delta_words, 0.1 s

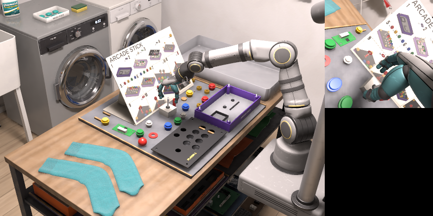R 34 899 1419, 0 100 0, -86 0 51, 55, tips 13 6 105, 18 74 106, 4 73 105. Base. Camera 1023, 0 55 83, 100 -1 0

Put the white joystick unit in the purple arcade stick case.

R left 2 down 23 away 47 cw 9 open 13t500493500i500506500m500506500 B500500500
